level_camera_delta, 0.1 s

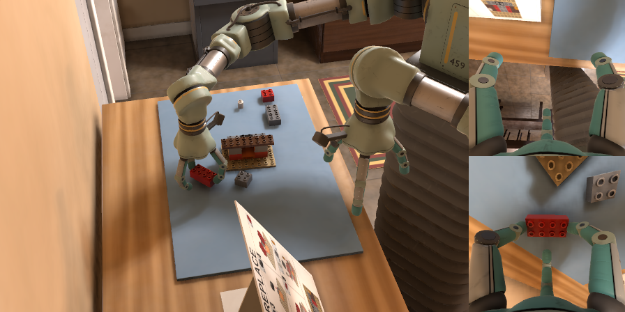R -126 1021 1054, 0 100 0, 39 0 -92, 64, tips 0 -43 147, 36 23 147, -30 17 145. L 206 822 835, 0 100 0, -69 0 72, 142, tips 0 82 147, 71 -41 147, -71 -41 147. Base. Camera 1066, -3 67 74, 100 4 0

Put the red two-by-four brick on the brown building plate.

R515468511500489500485t500506499i494493499m500500500 L500500500 B500500500
